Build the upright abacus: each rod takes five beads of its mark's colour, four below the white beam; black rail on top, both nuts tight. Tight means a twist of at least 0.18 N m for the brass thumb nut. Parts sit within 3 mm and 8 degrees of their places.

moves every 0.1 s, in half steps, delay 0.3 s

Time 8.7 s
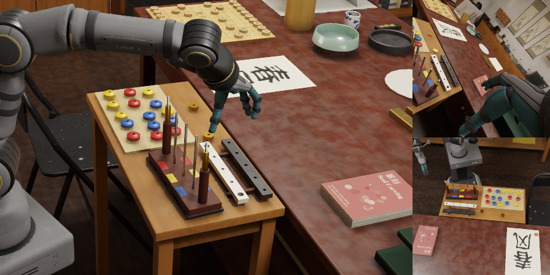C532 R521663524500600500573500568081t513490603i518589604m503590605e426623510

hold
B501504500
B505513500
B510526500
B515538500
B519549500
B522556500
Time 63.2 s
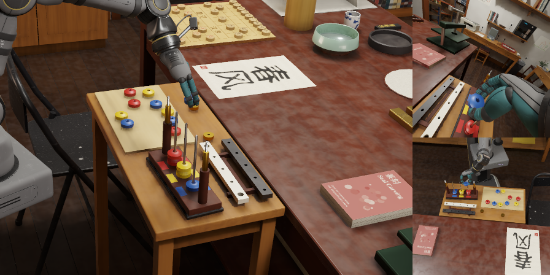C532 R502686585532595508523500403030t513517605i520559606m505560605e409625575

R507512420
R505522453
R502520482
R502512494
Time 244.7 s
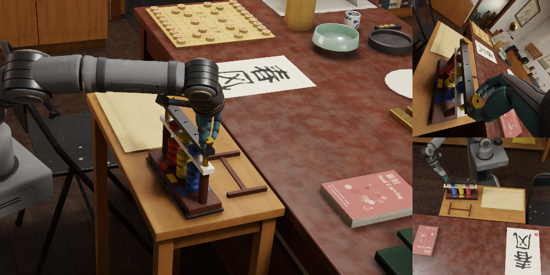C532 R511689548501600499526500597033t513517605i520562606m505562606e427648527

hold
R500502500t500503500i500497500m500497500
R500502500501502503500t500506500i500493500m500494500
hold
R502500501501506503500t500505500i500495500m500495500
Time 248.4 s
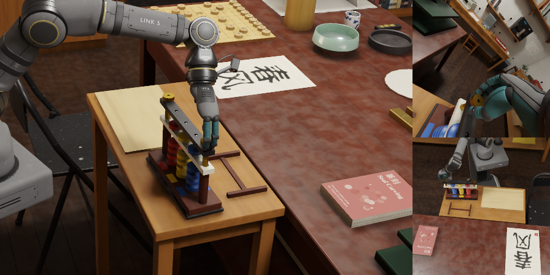C532 R511690549499600500524500403026t514520605i521558605m505559606e428634561

R503496497503374499500i499501500e451484465
R503496497503378499500t499500500
R503498497503378499500
R501498498503376499500
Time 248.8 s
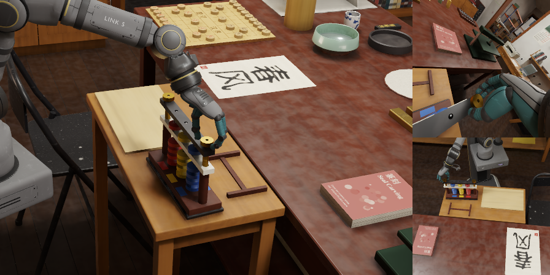C532 R510690549498600500586501450032t513517605i521561605m505562606e412626557

R501498498503372499500
R501498498504370499500e547576377
R501500498504368499500
R501502496504370499500
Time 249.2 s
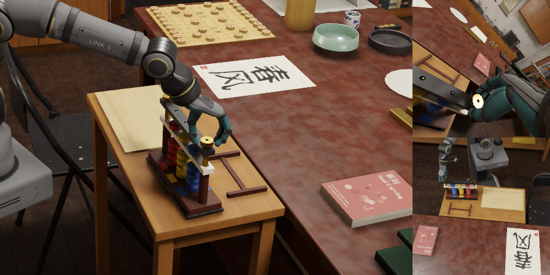C532 R510690548498600498597502522032t513517604i520561605m505562606e409626547

R501504498504384501500
R502504501503404503500
R501502503501436503500
R499502502501468503500
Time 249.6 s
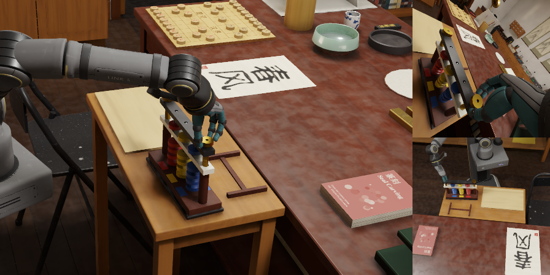C532 R510689548501600499552501585032t513517604i520561605m505562606e419641528

hold
hold
hold
R501496503t500502500i500498500m500498500
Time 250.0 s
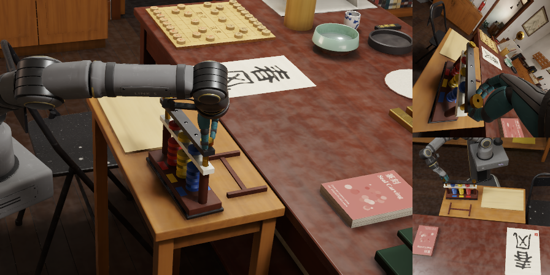C532 R510690548500600500518500598032t513517604i520561605m505562606e432652529

R501496503500502500500t500505500i500495500m500494500
Rt500505500i500495500
R500498500501506498500t500505500i500495500m500494500
R499500502500518500500t500502499i500499499m500499499
R497500501500536500500t501509498i499497499m500496498
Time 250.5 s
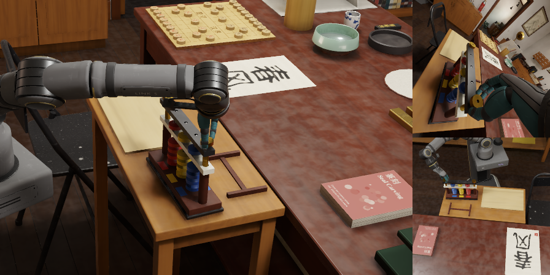C532 R511690548499600500518500598026t513520605i520558605m505559606e432652529

R498500499500560500500t502516496i499493498m500493497
R498500499500580500500t502518495i499492498m499492497
R500500500500592500500t502515495i499493498
R500498500500596500500t502516495i499492498m499491497
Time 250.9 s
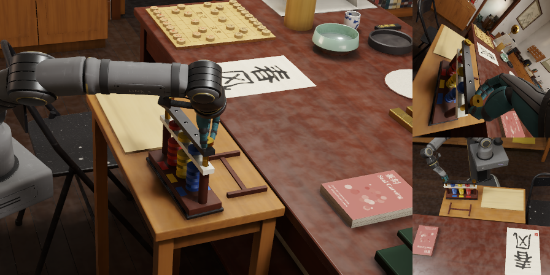C532 R510690548500600500532500595022t512522604i520556605m506557605e429649528

R502496501500596500500
R502496501500596500500
R502494501498596499500
R502494501498596499500t501513496i499494498m500493497
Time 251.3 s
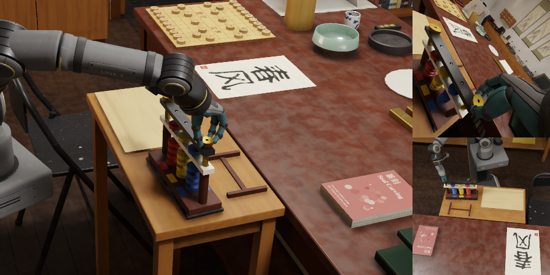C532 R510690548499600500577500564020t513523604i520556605m505556605e416637531

R504494501498596499500t501511497i499495499m500494498
R504494501501596498500t501513496i499494498m500493497
R504494501501598498500t501515495i498493498
R503496499501598498500t501517495m500492497
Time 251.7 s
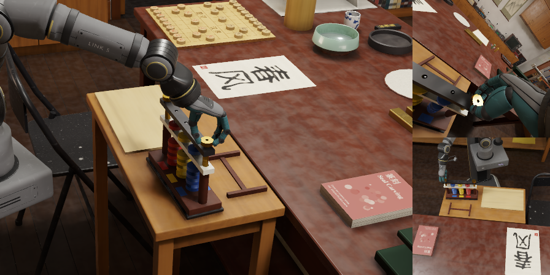C532 R510690548499600500599501510021t513523604i520556605m505556605e409627546

R502496501498598499500t501518495i499491498m500491497e529510520
R500498500498598499500
R500498500498598499500
R499500502500598500500t502516495i499493498m499492497
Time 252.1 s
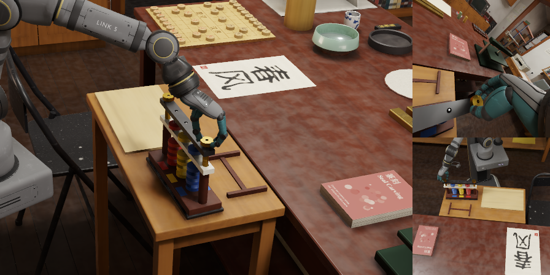C532 R511690549500600501588501453021t513522604i520555605m505556605e409624557

R499500502500596500500t502511497i499496499m500494498
R499500504500596500500t502510498
R499500502499596502500
R499500502499594502500
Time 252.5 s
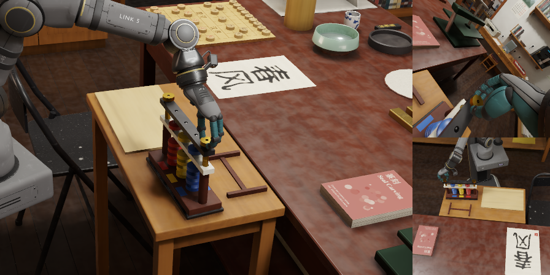C532 R511690549500600501546500411020t512523604i521555605m505556605e418628559

R499500502499580502500t502512497
R499500502500556500500t501509498m499495498
R499500502500508500500t500503499i500499499m500498499
R497500501500460500500t500499500i500501500m500501500e467466485
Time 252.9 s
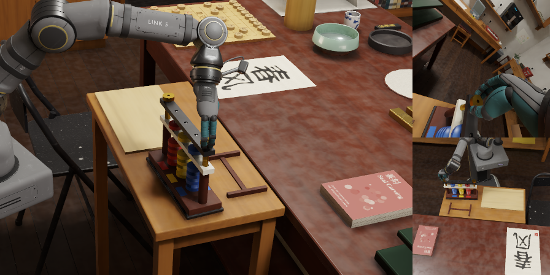C532 R511690549500600500489500401021t512522605i521555605m506556606e432637562

R497498503500416500500t500498500i500501500
R497498501500388500500t500498500i500501500m500502500
R499498502500374500500t499498500i500502500m500502500
R500496500500370500500t500496500i500505500m500505500
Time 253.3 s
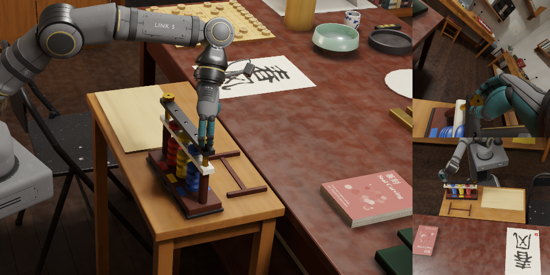C532 R511690549500600500488500401024t513521605i521557605m506558606e435641563

R503496499500370500500i499504500
R501496496502372501500t500498500m500502500
R501496496503374499500i499500500
R503496497503378499500m500499500e474496451
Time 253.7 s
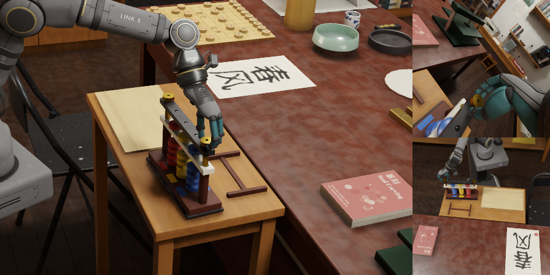C532 R510690549499600500560500420030t512518605i521561606m506561606e418628559

R503496497501378498500
R503498497503376499500
R501500498503372499500e527552380
R501500498504370499500
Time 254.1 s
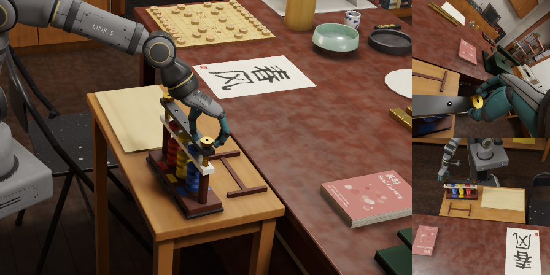C532 R510689549499600499599501485033t513517605i520562606m506562606e409625555

R501500498504368499500
R501500498504370499500
R500502500504384501500
R500502500503404503500
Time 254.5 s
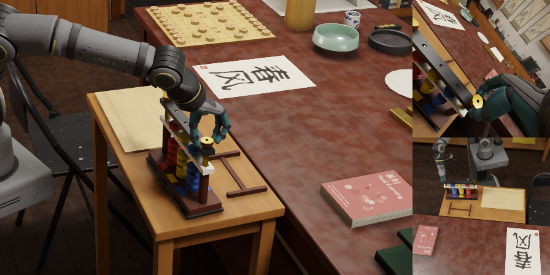C532 R510690548500600498581501559032t513517605i520562606m506562606e412632536

R499502502501438503500
R499502502501468503500
hold
R500500500
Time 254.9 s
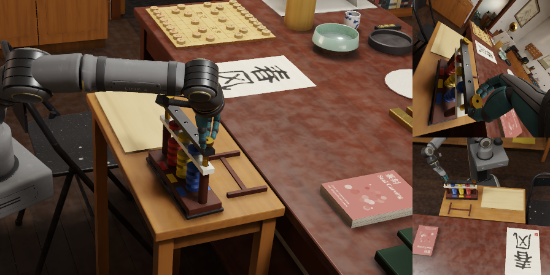C532 R510689548501600500526500597032t513517605i520562606m506562606e427648528

hold
Rt500502500i500498500m500497500
Rt500506500i500494500m500494500
R502502501499502502500
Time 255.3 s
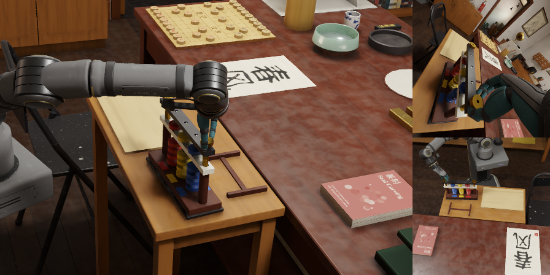C532 R510690548500600500518500598032t513517605i520562606m506562606e431652529

Rt500505500i500495500m500495500
R502502501500504500500t500503499i500498499m499498499
R500500500498516499500t501510497i500496498m499495497
R500502500498532499500t501517495i499493498m499492497
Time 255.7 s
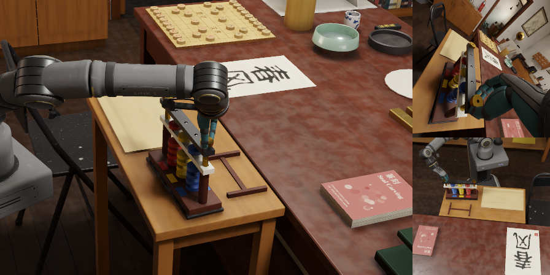C532 R510690548499600500518500598024t513521605i520557606m506557606e432652529

R500500500500556500500t501518495i499492498m500491497
R500500500500576500500i499491498m500490497
R500500500500590500500
R500500500500596500500
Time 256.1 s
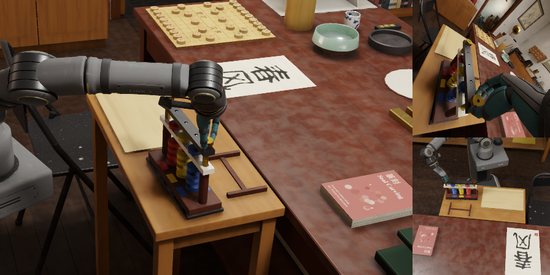C532 R510690548499600499530501595021t513523604i520556605m505556605e429650528

R500498500500598500500
R502496501498596499500
R502496501498596499500t502515495
R502494501498596499500i498493498m499491497
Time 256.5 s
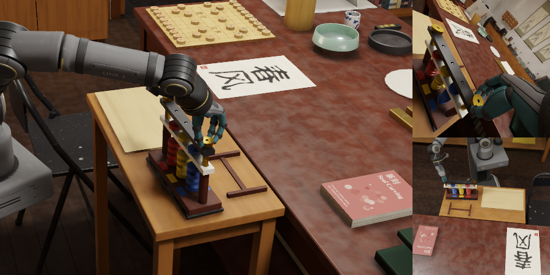C532 R510690548499600500575501566020t512523604i521555605m506556605e417638531

R502494501499596497500t502514496
R504494501499596497500
R504496499499596497500m500492497
R503496499500598500500
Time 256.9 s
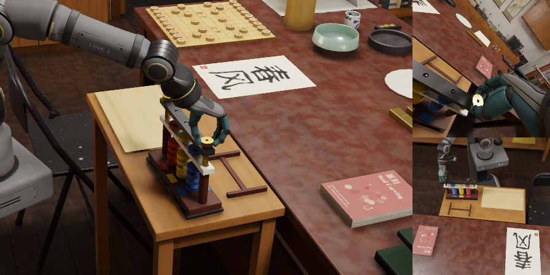C532 R510690548499600500599501513020t513523604i520555605m505556605e409627545

R503498499500598500500i499494498m500493497e529508522
R500498500498598499500t500514496
R500498500498598499500
R499500502498598499500t500515496
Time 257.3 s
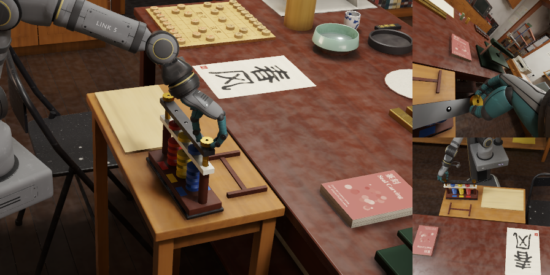C532 R511690548499600500590501455021t513522604i520555605m506555605e409625556

R499500502498596499500
R499500502498596499500
R499500502498596499500t502516495i499493498
R499500502500596500500m499492497e580564514
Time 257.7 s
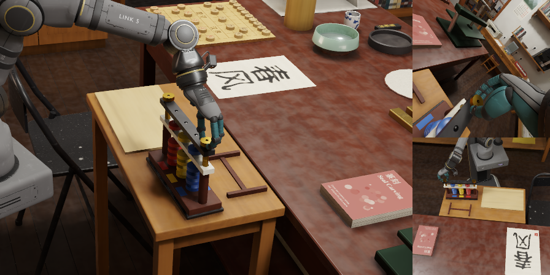C532 R511690548499600500549501413021t512522604i520555605m506556605e418628559

R499500502500582500500
R500500500500564500500t502513496i499494498m500492497
R499500502500518500500t501505499i499497500m500497499
R499500502500472500500t500499500i500501500m501500500
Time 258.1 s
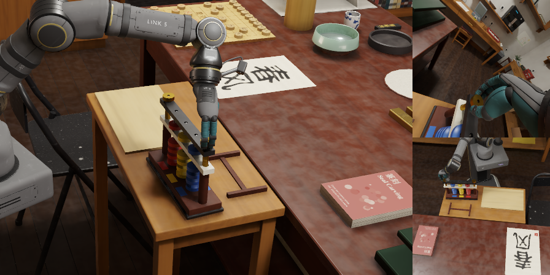C532 R511690549500600500492500400020t512523604i520555605m505556605e431637562

R497498501500422500500i500501500m500501500
R497498501500392500500t500498500i500501500m500502500
R498498499500376500500t499498500i500502500m500502500
R498496499500370500500t499496500i500504500m500504500
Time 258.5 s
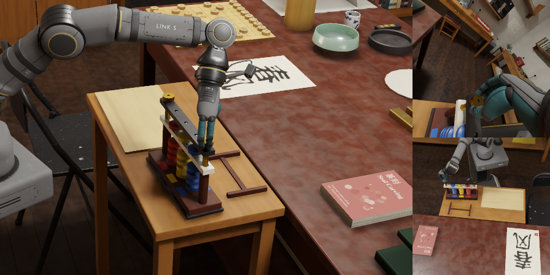C532 R511690549500600500485500401023t513522604i520557605m506557606e436641563

R501496498500370500500
R503496499502370501500e427470472
R503496497502372501500t500499500
R503496497502376501500
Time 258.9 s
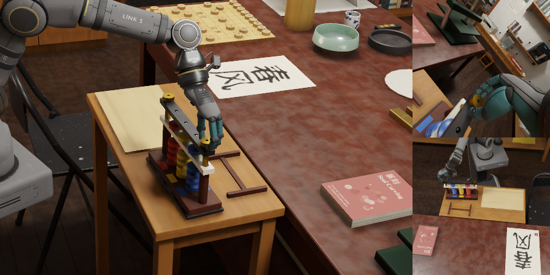C532 R510690549499600500556500417029t512519604i520560605m506561606e419629560

R503496497501380498500
R503498499503380499500e503524413
R501498498503376497500
R501498498504372499500
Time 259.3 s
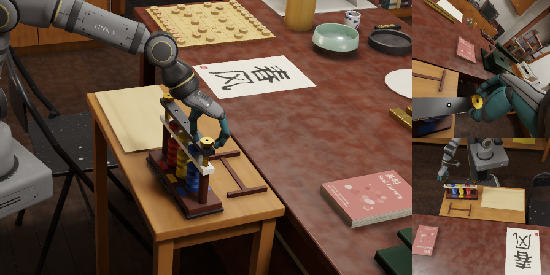C532 R510690548498600499598502481032t512517604i520561605m506562606e409625555

R501500498504370499500
R501502498504368499500
R501504498504378501500
R500502500502396501500
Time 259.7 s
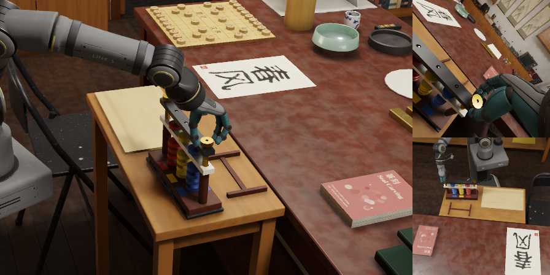C532 R510690548499600498584502553032t512517604i520561605m506562606e412631539

R499502502501426503500
R499502502501460503500
hold
hold
